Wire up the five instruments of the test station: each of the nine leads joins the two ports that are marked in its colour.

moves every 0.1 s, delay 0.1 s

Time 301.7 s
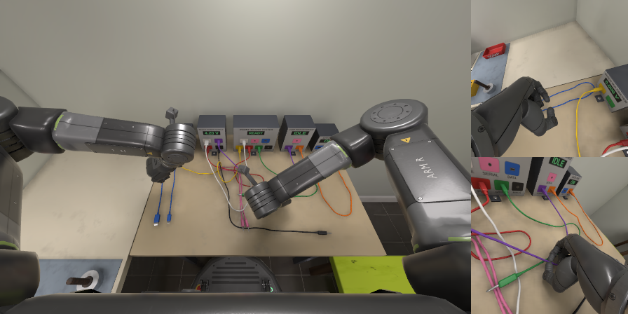C552 R529646313488599509583505556000t518538606i519553607m506545565r490541559l478541553e578559311 L445618328507593536597486517004t518467606i518439607m506456574r490460566l479461559e397548299 E500550

R502495496t499493501i499508501 L506501498499497500500t500501500i500501500m500500501r500500501l501500500e508498505
R502488495t500497500i500502500m500500502r500500502l500500502 L512502498499494500500i499496503m500500501l500500501e516497510
R504478496501497502500m500500504r500500501 L523504496498489500500t499506503m500500502r500500502e532493518
R509471499502493505500t500501500l501500502 L533507494497485501500i499497501e545490523
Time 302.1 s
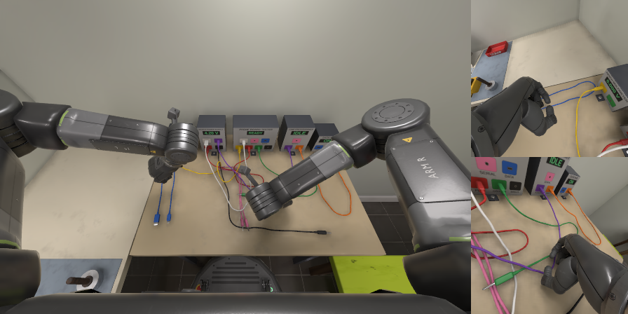C552 R530643311488599509582505556009t517530606i518564608m507544571r490540565l478540557e581556310 L448618328505593535596486523002t518466605i518440607m506456574r490460566l479461559e404545304 E500550

R519472510504487510500 L538508494497482501500e549493522
R526477522505481515500 L540508493497481500500e549498518
R529480527504478518500l500499501 L541509492497481499500e546501514
R529479529503478519500e580485430 L540509493497481499500e543508511
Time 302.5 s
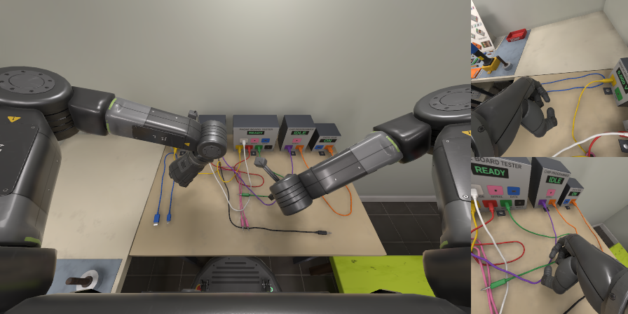C552 R536633315473596510571512570008t517530606i518564608m507544574r490540566l479540559e598546302 L461622325497595532589488545004t518467607i518439608m506456574r490460566l479461560e419543310 E500550

R529480530501478519500e568501425 L538509493497481499500e537515508
R528481531499478518500e551510431 L537510493496481498500e534519506
R524481528499481516500e530507452 L534508494497483498500
R520483525499485514500e515500474 L530508495498484498500
